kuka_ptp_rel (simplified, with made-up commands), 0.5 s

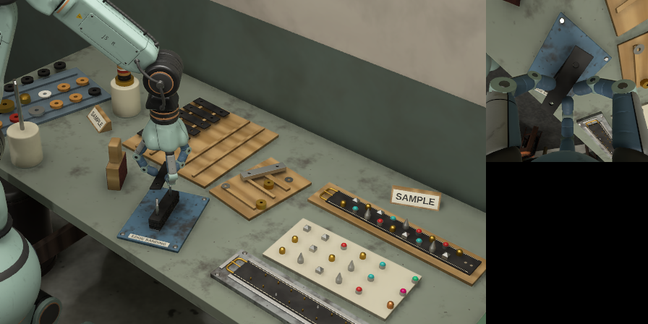R joints 47 3 121 11 49 9, 245 -266 99, 0 1 -100, 44 -90 -1, 24, tips 0 -26 133, 13 10 131, -15 10 131. Torso joints 147. Base. Camera -756 -1235 1133, 65 49 -58, 62 -78 2

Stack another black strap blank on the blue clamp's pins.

PTP_REL {A1 3.08, A2 0.78, A3 -0.10, A4 0.46, A5 0.01, A6 1.98}
GRIP(8.4)
SET_index({index_x 1.4, index_y -0.7, index_z 0.5})
SET_middle({middle_x -1.3, middle_y -0.5, middle_z 0.7})
